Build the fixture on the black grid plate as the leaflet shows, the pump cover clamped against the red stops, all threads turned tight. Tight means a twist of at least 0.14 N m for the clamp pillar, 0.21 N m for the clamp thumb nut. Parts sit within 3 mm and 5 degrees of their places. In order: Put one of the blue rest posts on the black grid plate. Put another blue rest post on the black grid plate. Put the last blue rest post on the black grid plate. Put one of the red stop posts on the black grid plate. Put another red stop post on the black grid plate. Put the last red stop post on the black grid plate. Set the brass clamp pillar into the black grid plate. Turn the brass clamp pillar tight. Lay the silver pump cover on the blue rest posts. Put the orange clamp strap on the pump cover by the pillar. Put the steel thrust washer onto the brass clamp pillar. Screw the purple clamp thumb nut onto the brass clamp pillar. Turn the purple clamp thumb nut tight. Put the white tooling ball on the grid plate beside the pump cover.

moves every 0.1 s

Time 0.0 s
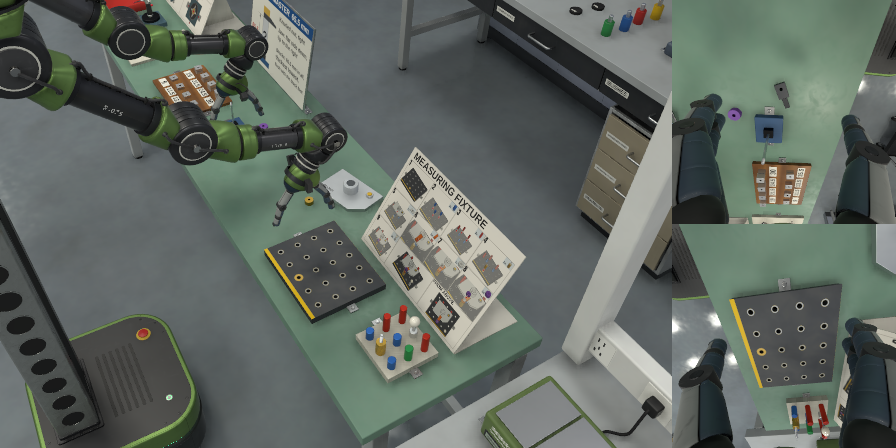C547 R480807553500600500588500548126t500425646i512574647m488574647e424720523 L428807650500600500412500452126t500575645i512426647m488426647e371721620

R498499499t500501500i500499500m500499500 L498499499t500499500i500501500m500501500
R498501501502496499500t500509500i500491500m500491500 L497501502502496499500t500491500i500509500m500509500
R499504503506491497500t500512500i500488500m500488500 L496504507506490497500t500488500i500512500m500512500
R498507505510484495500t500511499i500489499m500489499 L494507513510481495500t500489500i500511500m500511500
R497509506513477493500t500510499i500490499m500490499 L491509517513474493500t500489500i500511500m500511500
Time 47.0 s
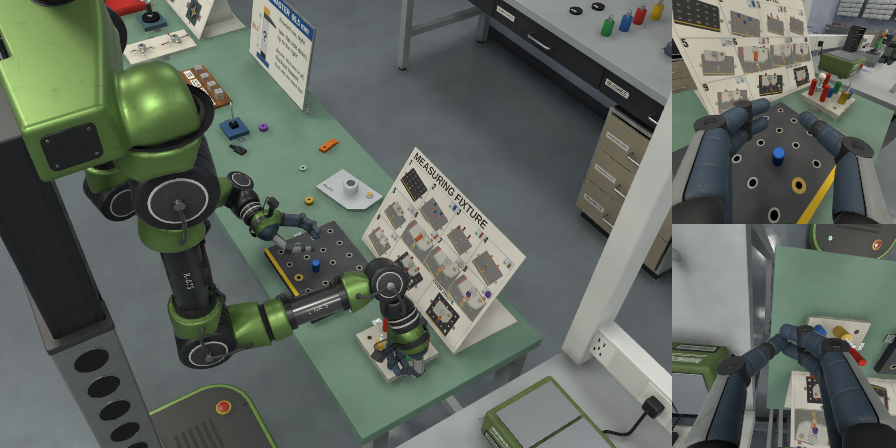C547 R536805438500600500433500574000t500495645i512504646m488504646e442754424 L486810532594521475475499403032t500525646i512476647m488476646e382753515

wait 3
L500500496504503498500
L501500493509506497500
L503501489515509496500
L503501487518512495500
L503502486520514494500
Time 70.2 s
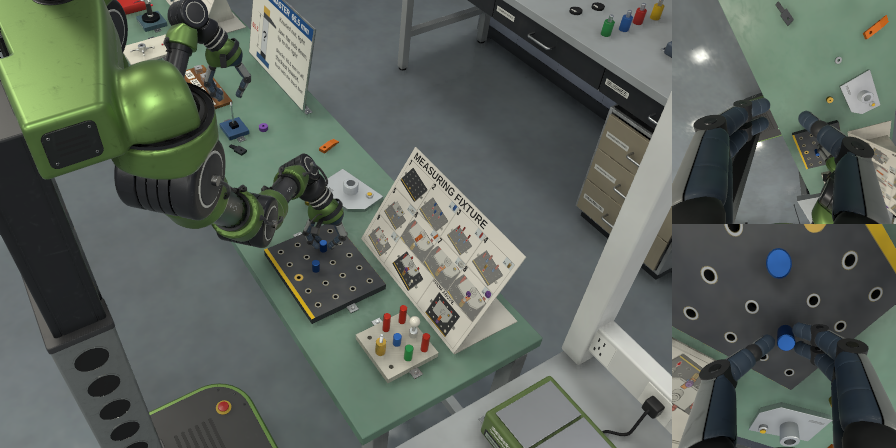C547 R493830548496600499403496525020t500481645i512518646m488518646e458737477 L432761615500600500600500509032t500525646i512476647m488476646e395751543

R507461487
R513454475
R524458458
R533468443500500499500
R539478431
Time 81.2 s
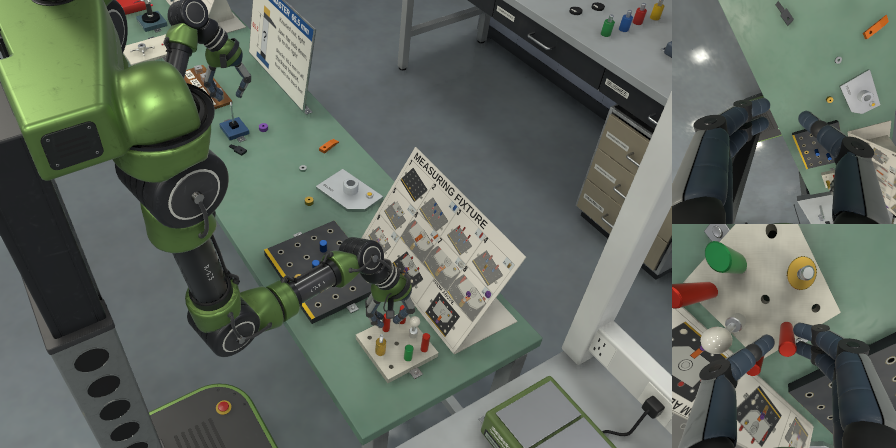C547 R532828486500600500400500499021t500481645i512519646m488519646e451753430 L432760615500600500600500509032t500525646i512476647m488476646e395751543

Rt500504500i500495500m500496500
Rt500504500i500495500m500496500
Rt500504500i500495500m500496500
Rt500502500i500498500m500496500
Rm500499500
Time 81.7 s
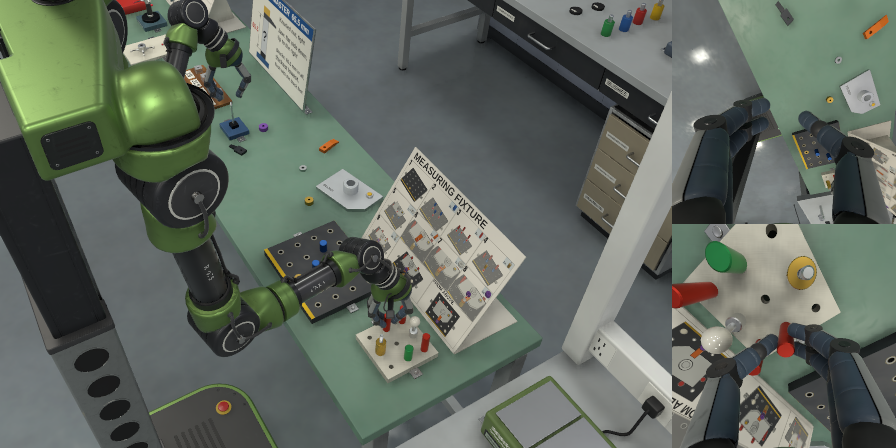C547 R532828486500600500400500499010t500486646i512513647m488513647e451753430 L432760615500600500600500509032t500525646i512476647m488476646e395751543

Rt500506498i500495498m500497499
Rt500510495i500491496m500493497
Rt500513494i500489495m500491496
R500494499t500511495i500491496m500490496
R500484499i500491497
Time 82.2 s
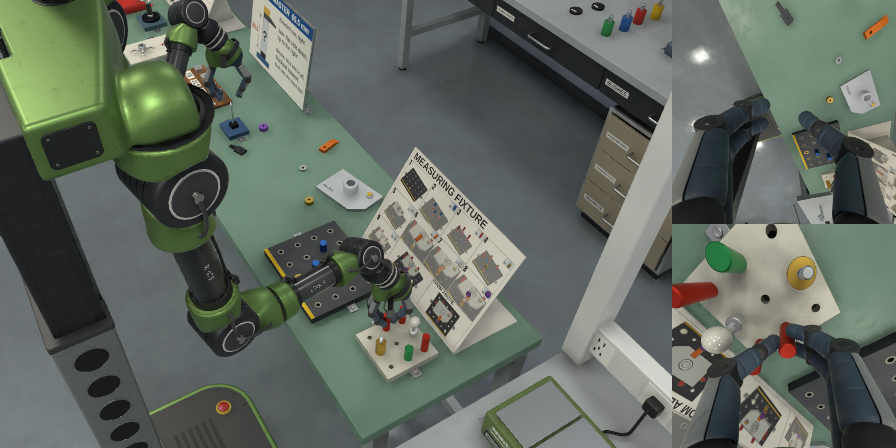C547 R532827486500600500400500499006t500488644i512511646m488513646e451753430 L432761615500600500600500509032t500525646i512476647m488476646e395751543

R498472501
R496462505
R489461516500499500500
R480469531500498500500
R471479547500497500500
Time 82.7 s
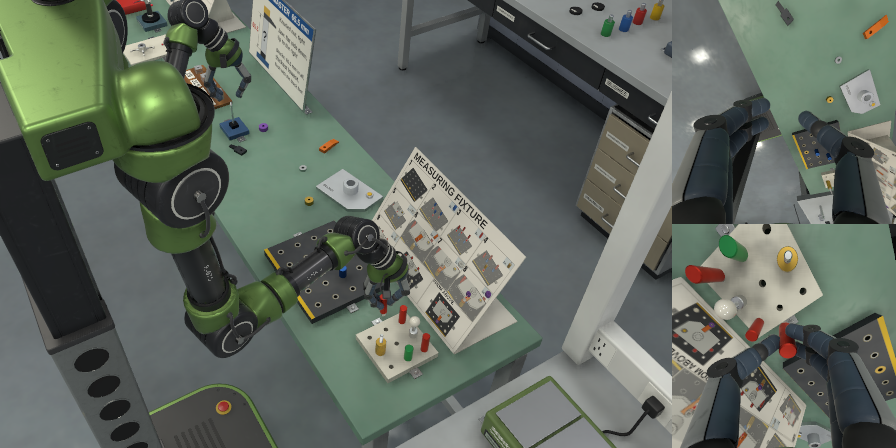C547 R528815491500600500400500498006t500488644i512510646m488513646e450753430 L432760615500600500600500509032t500525646i512476647m488476646e395751543

R463487560500497500500
R458491569501497500500
R455494573501496501500
R454494575501496501500
R454494574500496501500
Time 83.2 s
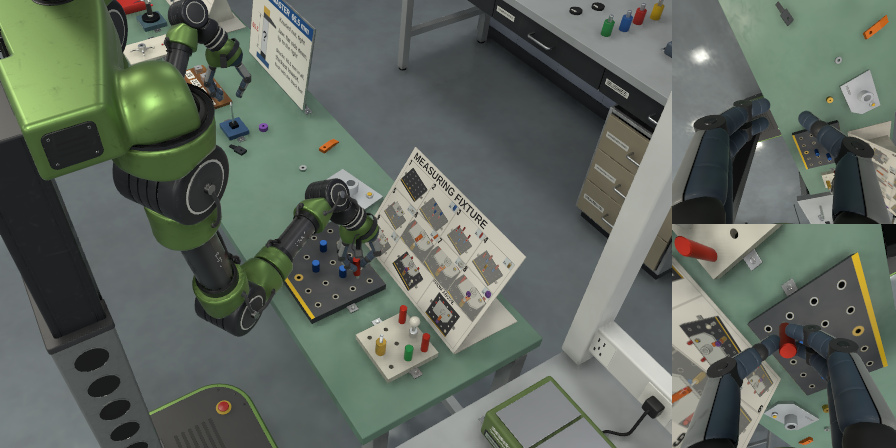C547 R512812518500600500400500493006t500488644i512510646m488513646e453752440 L432761615500600500600500509032t500525646i512476647m488476646e395751543

R454494574500496500500
R454494574500496500500
R454495574501496500500m500489496
R454497573501496501500
R459506565501497501500
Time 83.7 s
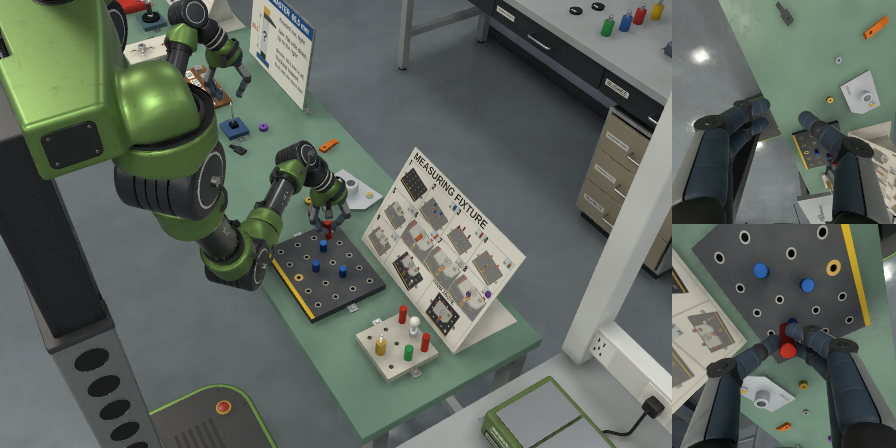C547 R495811547501600500401500488006t500488644i512510646m488512646e454747460 L432761615500600500600500509032t500525646i512476647m488476646e395751543

R466519553501497501500
R476530537
R486533520
R493528509 L500499498
hold
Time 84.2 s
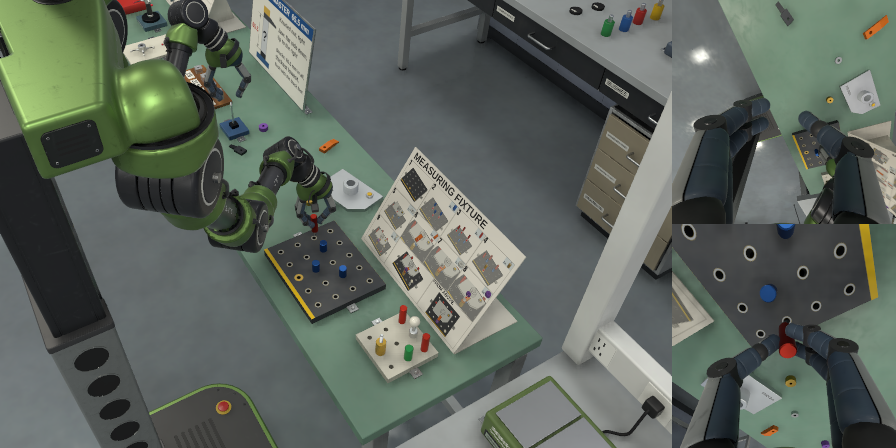C547 R487821559500600500401500486006t500488644i512510646m488512646e454738476 L432761615500600500600500509032t500525646i512476647m488476646e395751543

hold
R499502499
hold
hold
hold
R500499498500500501500
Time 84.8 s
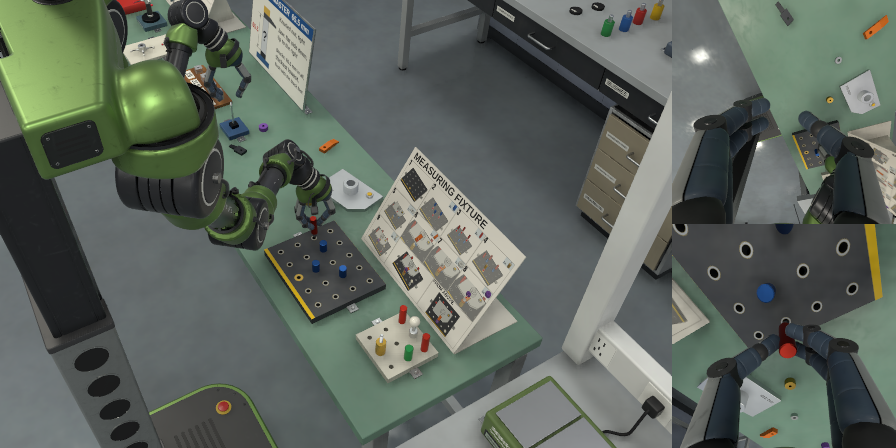C547 R487823559500600500401500486006t500488644i512510646m488512646e454738477 L432761615500600500600500509032t500525646i512476647m488476646e395751543

R500500497500500503500
R501501497501500504500
R500503497
R500504497
R500505498500500501500t500510496i500492497m500488495
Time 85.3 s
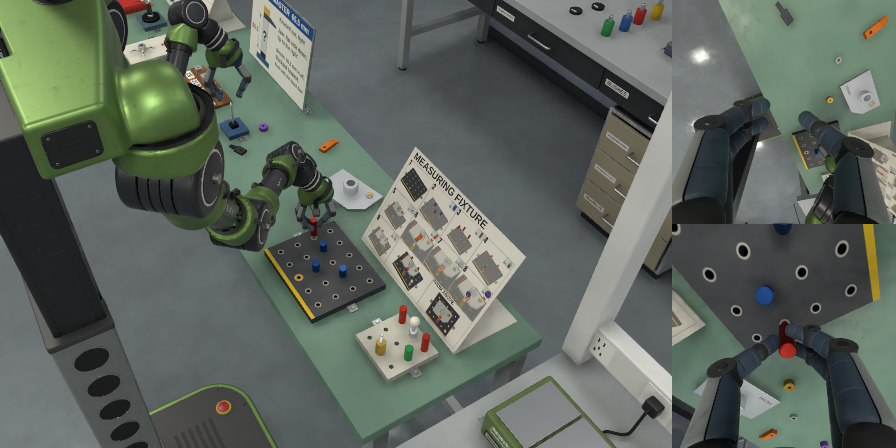C547 R487824559496600501401496486006t500488644i512510646m488512646e455738476 L432761615500600500600500509032t500525646i512476647m488476646e395751543

R500506498
R500506499
R500506498t500506498i500495498m500491496
R500506499
R500506498
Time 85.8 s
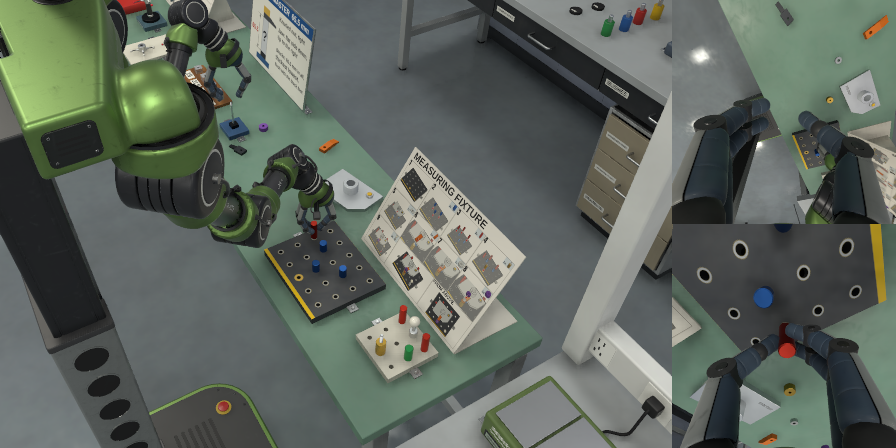C547 R487827559496600500401496486007t500488645i512510646m488512646e455737478 L432761615500600500600500509032t500525646i512476647m488476646e395751543

R499505499
R499504498
R499502499
Rt500508497
Rt500509497i500494498m500490496
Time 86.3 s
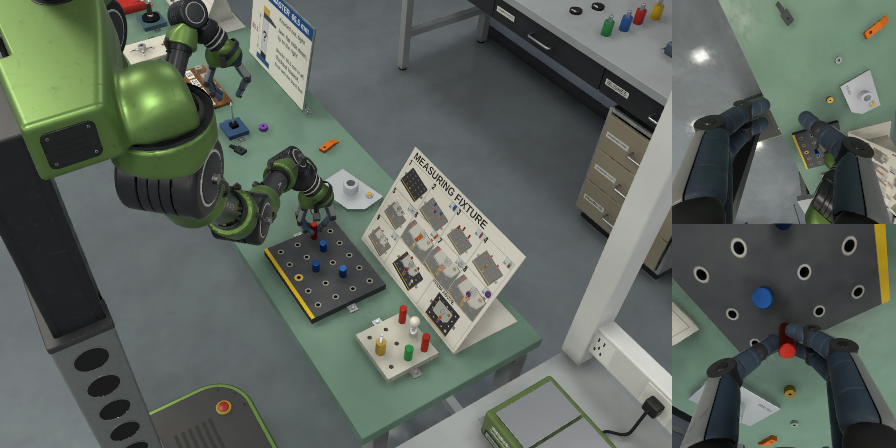C547 R487828559496600501401496486006t500488645i512510646m488512646e456736479 L432761615500600500600500509032t500525646i512476647m488476646e395751543

R500499499t500510496i500493497
Ri500492497m500489495
Rt500510496
hold
hold
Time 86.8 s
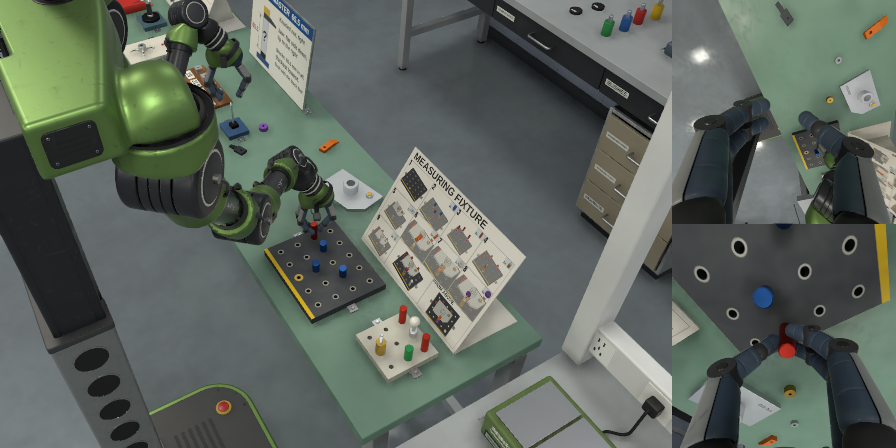C547 R487828559496600500401496486006t500488645i512510646m488512646e456736479 L432761615500600500600500509032t500525646i512476647m488476646e395751543

hold
Rt500508497i500495498m500492497
Rt500503499i500498499m500497499
Rt500499500i500501500m500501500
Rt500498500i500502500m500502500
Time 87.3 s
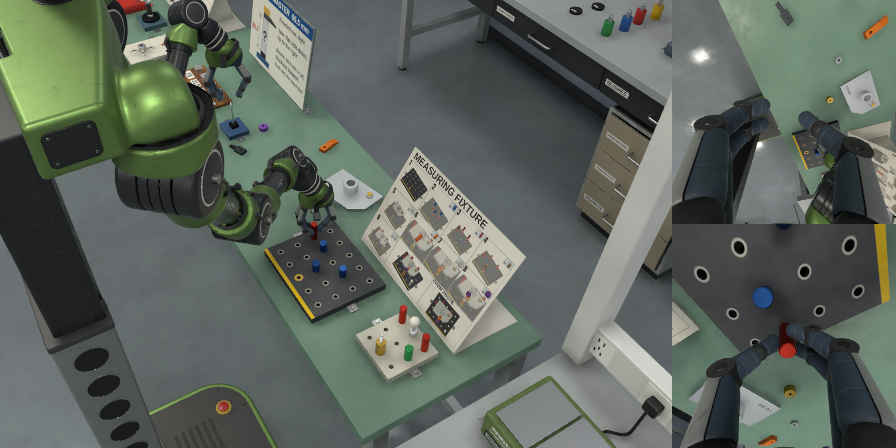C547 R487828559496600500401496486009t500487645i512511646m488514646e456736479 L432761615500600500600500509032t500525646i512476647m488476646e395751543

Rt500497500i500503500m500503500
Rt500496500i500504500m500504500
R500499498i500504500
hold
Rt500499500i500503500m500500499
Rt500499500m500501500
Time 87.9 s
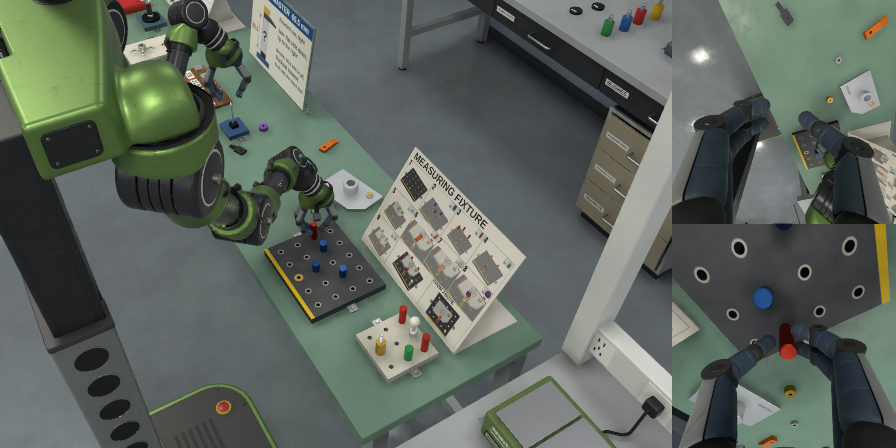C547 R487828559496600500401496486018t500482645i512516646m488518646e456736478 L432761615500600500600500509032t500525646i512476647m488476646e395751543

R499497499t500498500
R499487499i500501500
R500474498
R502456495
R506445490
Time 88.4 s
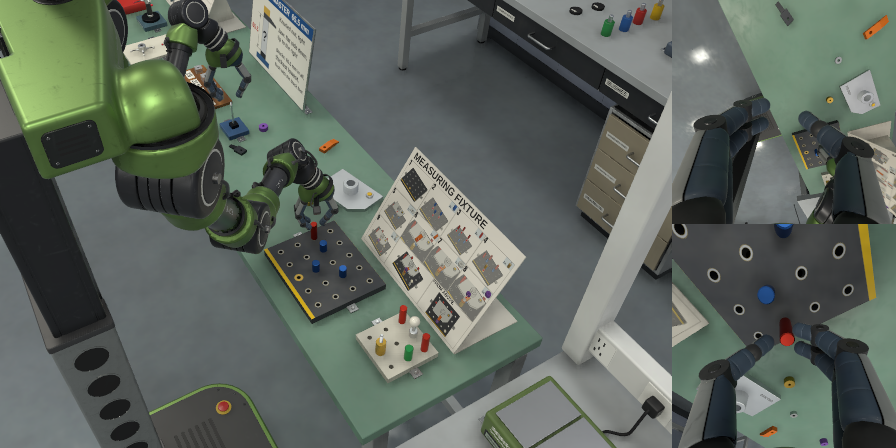C547 R488820559496600501401496486021t500480645i512518646m488518646e455739475 L432761615500600500600500509032t500525646i512476647m488476646e395751543

R515447479500501500500
R525458466500502500500
R536476451499503499500
R545490440499503499500
R550500433499503499500
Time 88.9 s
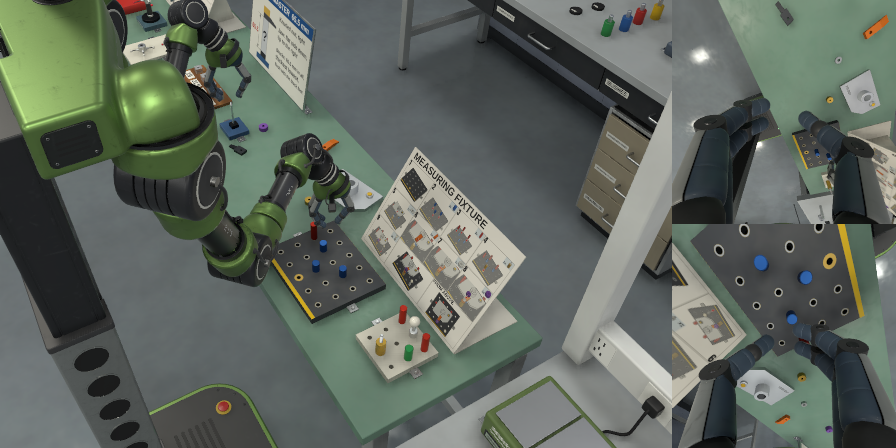C547 R499807544497600501401497489021t500480645i512518646m488518646e456746462 L432761615500600500600500509032t500525646i512476647m488476646e395751543

R553504431500503499500
R553505430500504499500
R553505430499504498500
R553505430499504498500
R553506431499504498500
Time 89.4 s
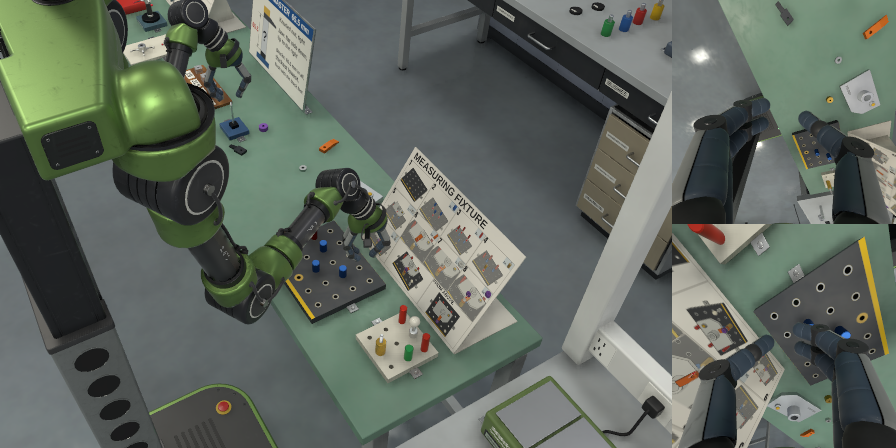C547 R520809518498600500400498494021t500480645i512518646m488518646e457751445 L432761615500600500600500509032t500525646i512476647m488476646e395751543

R553507431500504498500
R552509432500504498500
R546518439500503498500
R538528449500503498500
R526536464
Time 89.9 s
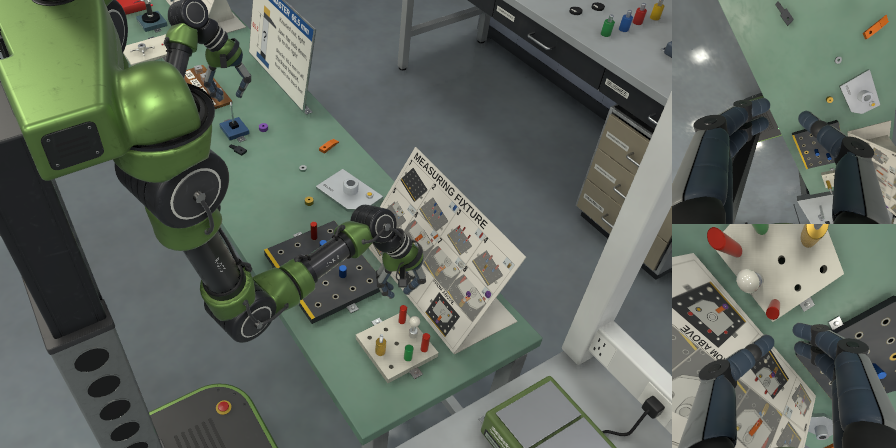C547 R539816495499600501400499498021t500480645i512518646m488518646e457752437 L432761615500600500600500509032t500525646i512476647m488476646e395751543

R515539478
R507534489
R502527495
R500517498
hold
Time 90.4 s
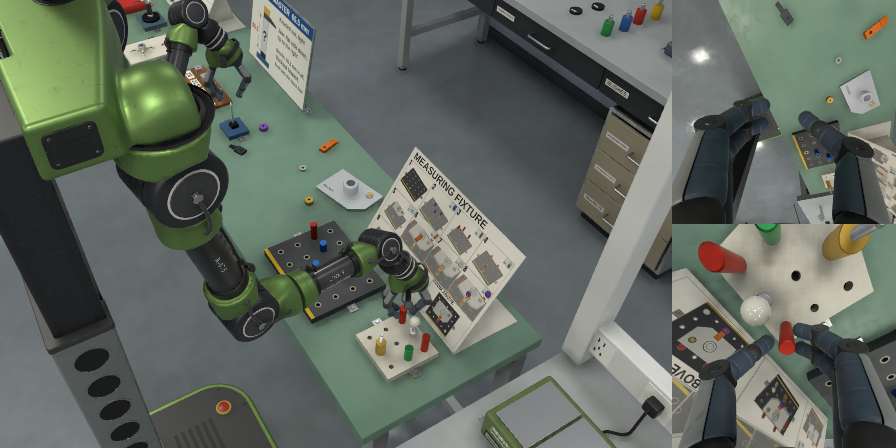C547 R542827491500600500400500499021t500480645i512518646m488518646e459752437 L432761615500600500600500509032t500525646i512476647m488476646e395751543

hold
hold
hold
Rt500503500i500497500m500497500
Rt500504500i500496500m500496500
Ri500496500m500496500
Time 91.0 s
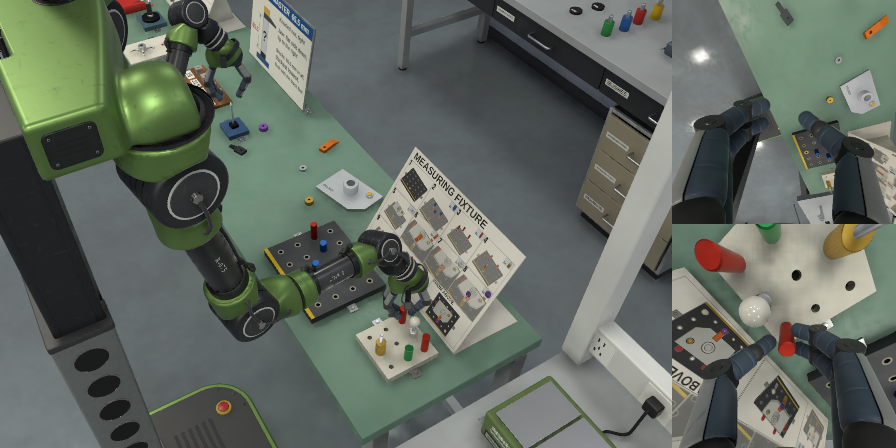C547 R542828491500600500400500499015t500483645i512515646m488516646e459752437 L432761615500600500600500509032t500525646i512476647m488476646e395751543

Rt500504500i500496500m500496500
Rt500504500i500496500m500496500
Rt500504500i500496500m500496500
Rt500500499i500499500m500499500
Rt500504498i500496498m500496498
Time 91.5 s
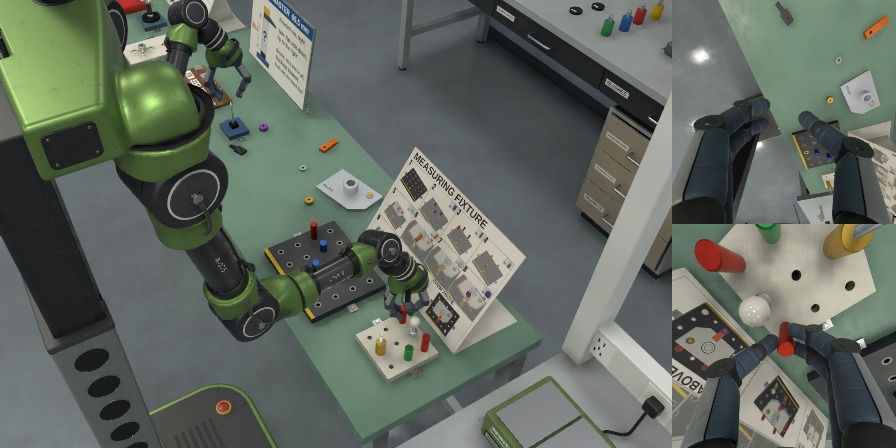C547 R542827491500600500400500499010t500485645i512513647m488513647e459752437 L432761615500600500600500509032t500525646i512476647m488476646e395751543

Rt500509496i500493497m500493497
Rt500512495i500491496m500491496
R500497499
R500488499m500491496
R499478499
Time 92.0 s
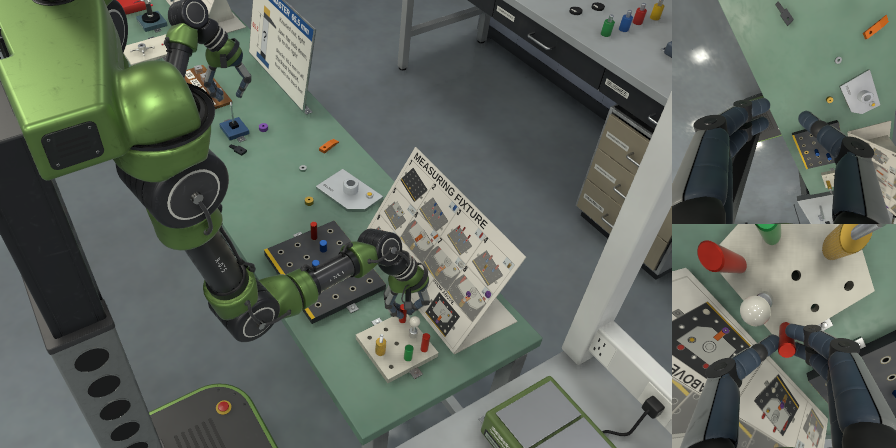C547 R542826491500600500400500499007t500488644i512510645m488512646e459752437 L432761615500600500600500509032t500525646i512476647m488476646e395751543

R496468504
R491465512500499500500
R482473529500498500500
R472485547500497500500
R463495563500496500500
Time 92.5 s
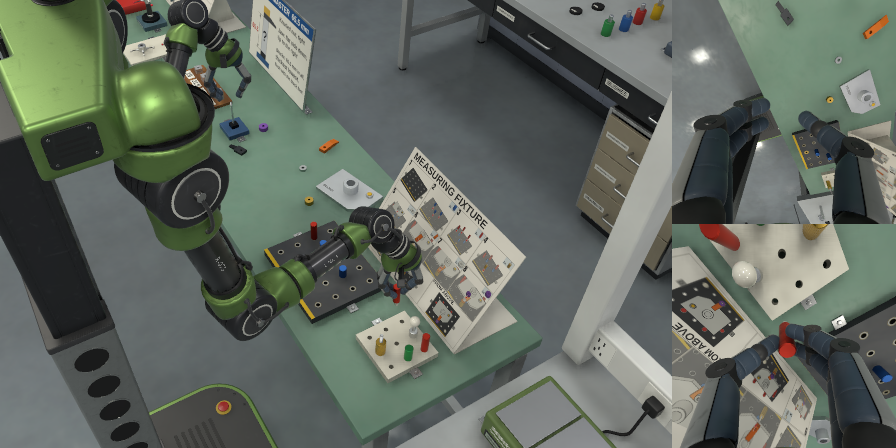C547 R536816501500600500400500497007t500488644i512510645m488512646e458752438 L432761615500600500600500509032t500525646i512476647m488476646e395751543

R457501573500496500500
R453503578500495501500
R451505580500495501500
R451505580500495500500
R451505579500495500500
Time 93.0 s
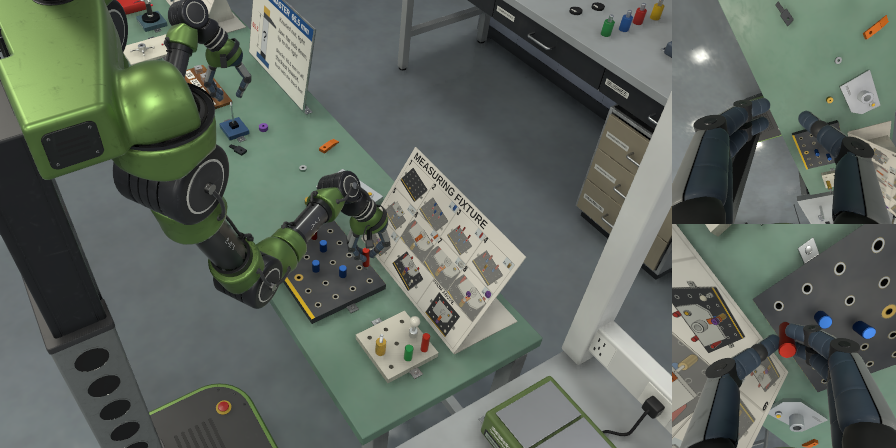C547 R519818531500600499400500491007t500488644i512510645m488512646e460748452 L432761615500600500600500509032t500525646i512476647m488476646e395751543

R454505574
R459506567501496500500
R468508551
R478509535
R487507519501499501500
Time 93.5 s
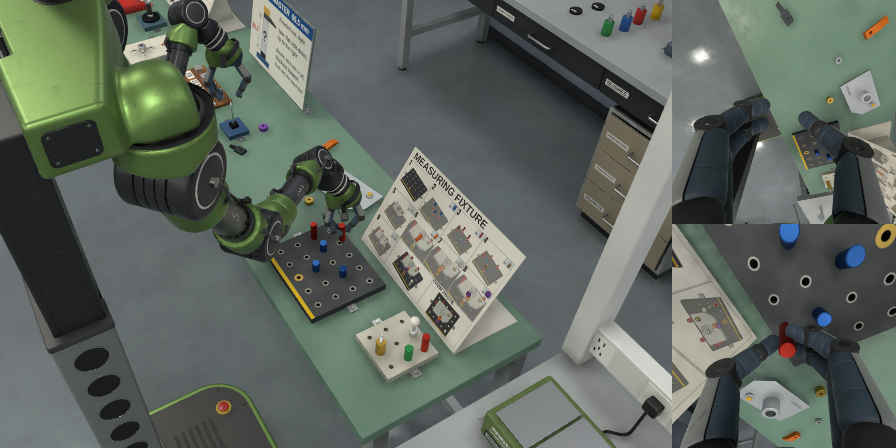C547 R506821552501600499401501487007t500488644i512510645m488512646e461740472 L432761615500600500600500509032t500525646i512476647m488476646e395751543

hold
hold
hold
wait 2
R499500499
R499502499500499501500i500494498m500490496
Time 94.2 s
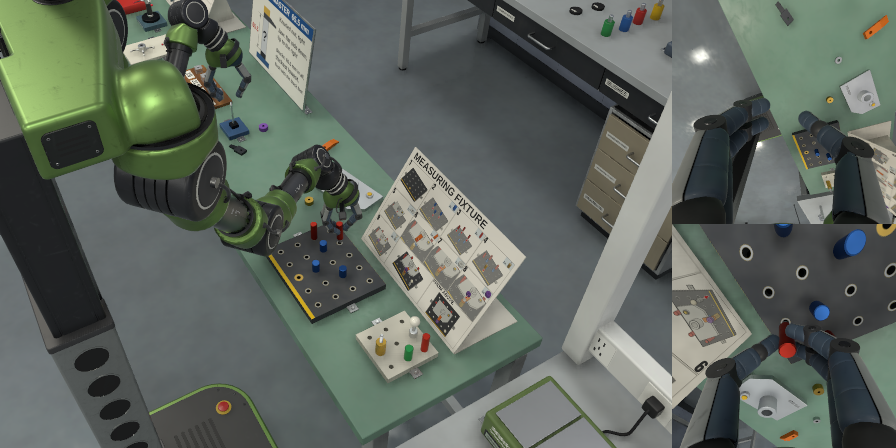C547 R504822555500600500401500486007t500488644i512510645m488512646e461738474 L432761615500600500600500509032t500525646i512476647m488476646e395751543

R499503499
R500505499
R500505499
R500506498
R499506498
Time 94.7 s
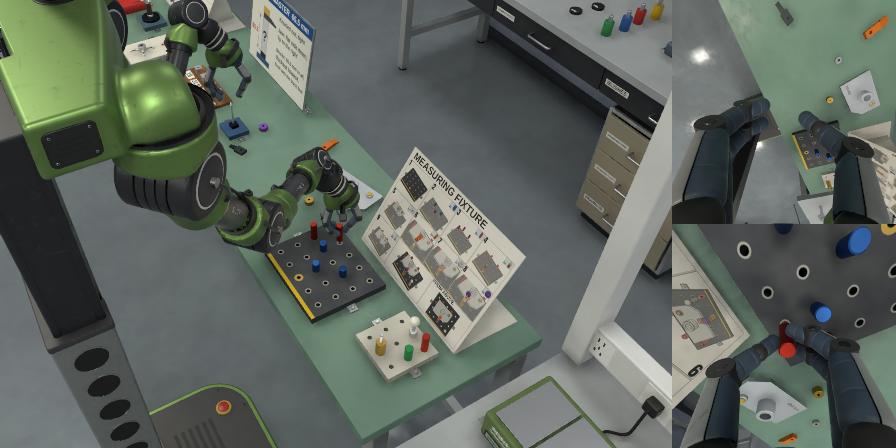C547 R504825555499600500401499485007t500488644i512510646m488512646e461737475 L432761615500600500600500509032t500525646i512476647m488476646e395751543

R499507498
R499507499
R500507499
R500505499
hold
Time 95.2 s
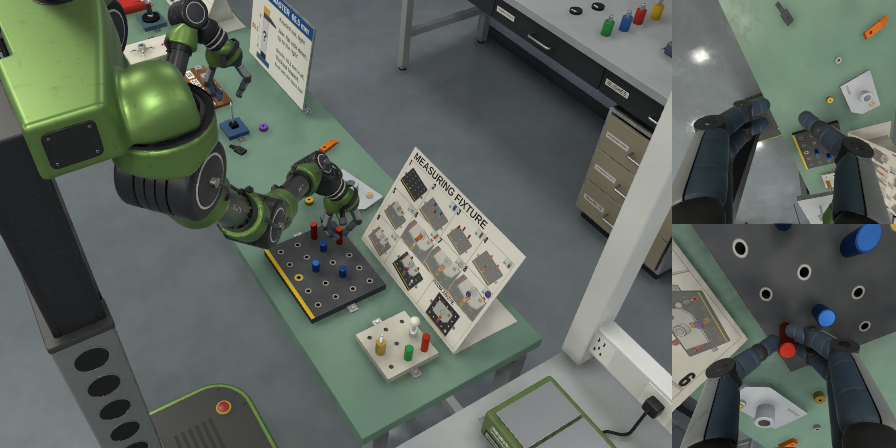C547 R504827555499600500401499485007t500488644i512510646m488512646e462736477 L432761615500600500600500509032t500525646i512476647m488476646e395751543

hold
hold
hold
R500499499
hold
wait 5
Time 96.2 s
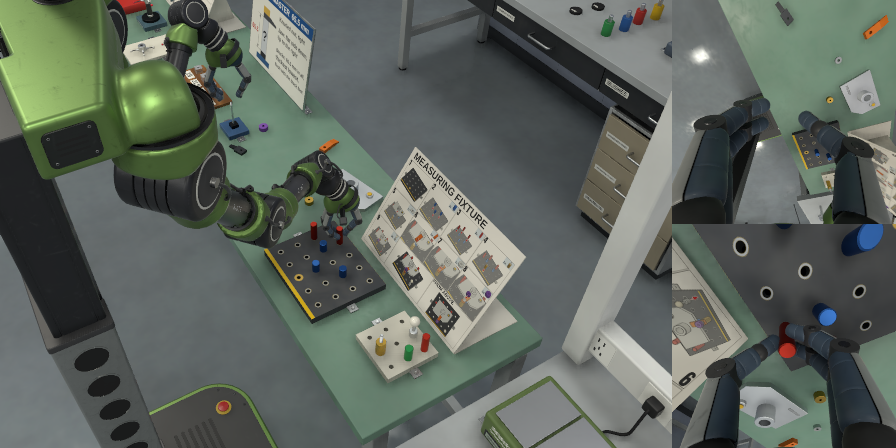C547 R504827555499600500401499485006t500488644i512510646m488512646e462736477 L432761615500600500600500509032t500525646i512476647m488476646e395751543

hold
Rt500506498i500495498m500492497
R499500498t500502499i500499499m500498499
R499501498t500499500i500501500m500501500
Rt500498500i500502500m500502500
Rt500497500i500504500m500503500
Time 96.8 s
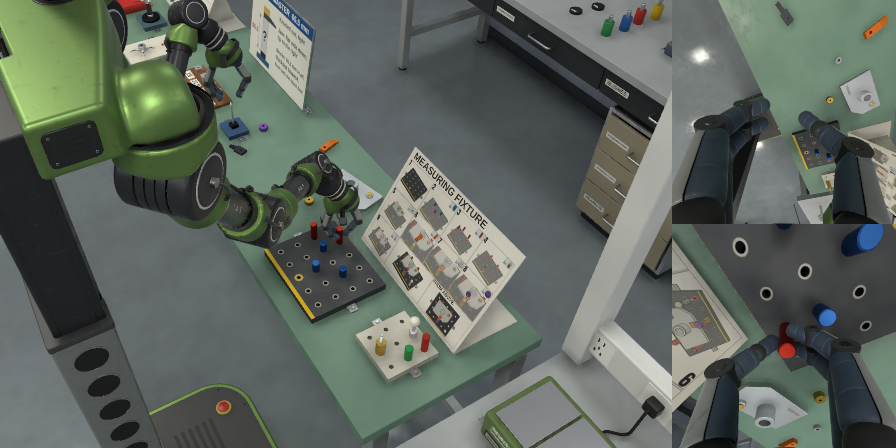C547 R504828555499600500401499485010t500486644i512512646m488514646e462736477 L432761615500600500600500509032t500525646i512476647m488476646e395751543

Rm500503500
Rt500498500
Ri500503500
Rt500498500m500502500
Rt500498501i500503501
R500496498t500498501
R500485498
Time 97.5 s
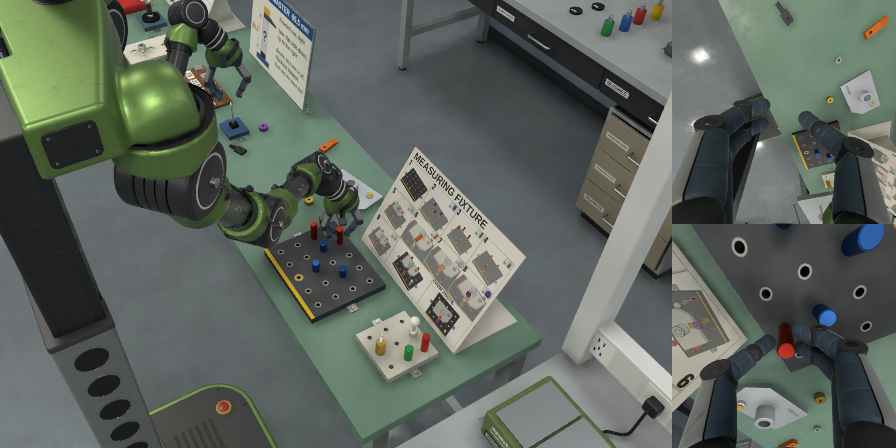C547 R504828555499600500401499485019t500481645i512518646m488518646e462736477 L432761615500600500600500509032t500525646i512476647m488476646e395751543

R500470498
R502452494
R506442486
R515445471500502500500
R525457454
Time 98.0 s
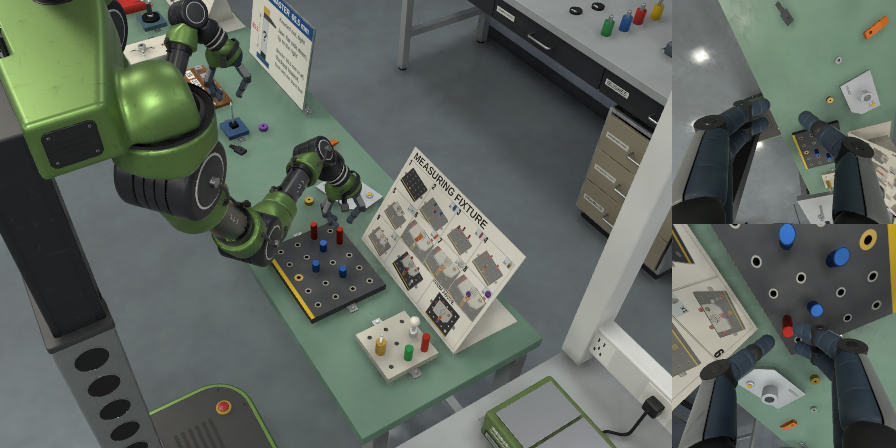C547 R506812552499600501401499486020t500481645i512518646m488518646e460742469 L432761615500600500600500509032t500525646i512476647m488476646e395751543

R535473438500503500500
R540485428500503500500
R544492422500504500500
R544495421499504500500
R545495420499504500500
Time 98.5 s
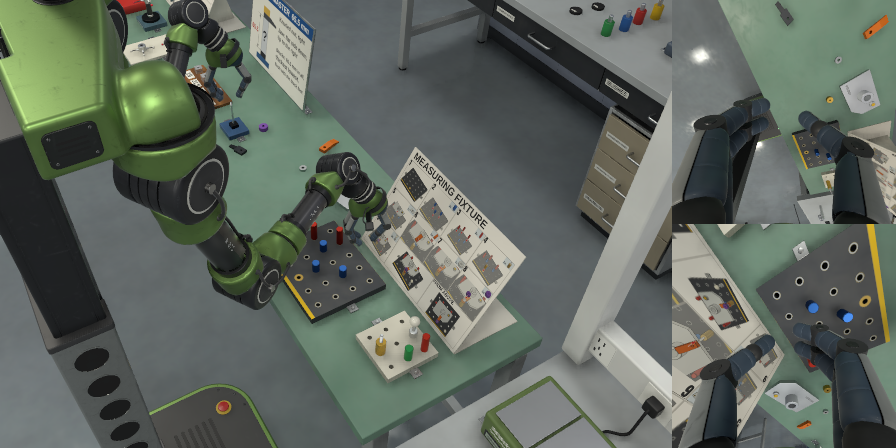C547 R521805527499600501400499490020t500481645i512518646m488518646e459749450 L432761615500600500600500509032t500525646i512476647m488476646e395751543

R545496420499504499500
R545496420
R545496420500503499500
R544496420500503499500
R544498421500504499500
